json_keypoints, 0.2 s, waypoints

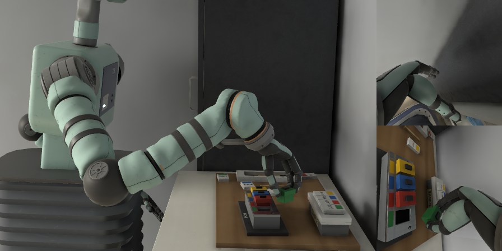R 545 -363 954, 23 -25 -94, 74 67 0, 28, tips 13 17 104, 17 58 105, 4 58 105. L 200 215 673, 63 -58 -52, -28 -79 54, 81, tips 13 10 103, 18 -89 104, 3 -89 105. Base. Camera 417 -1433 1301, -7 98 -20, 100 7 0
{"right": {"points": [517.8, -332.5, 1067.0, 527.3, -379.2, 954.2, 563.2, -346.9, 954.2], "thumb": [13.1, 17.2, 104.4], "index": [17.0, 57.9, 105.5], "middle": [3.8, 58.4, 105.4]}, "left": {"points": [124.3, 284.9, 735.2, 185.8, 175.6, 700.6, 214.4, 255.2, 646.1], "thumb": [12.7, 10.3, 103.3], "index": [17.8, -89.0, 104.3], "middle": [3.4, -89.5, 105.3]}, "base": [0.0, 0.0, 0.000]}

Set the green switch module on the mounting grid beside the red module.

{"right": {"points": [512.3, -325.4, 1068.6, 516.6, -368.7, 955.5, 546.1, -353.1, 955.6], "thumb": [14.8, 40.8, 97.6], "index": [16.7, 42.0, 100.9], "middle": [4.1, 49.6, 102.7]}, "left": {"points": [124.1, 284.8, 735.1, 185.6, 175.5, 700.6, 214.2, 255.1, 646.1]}, "base": [-0.1, -0.1, 0.000]}
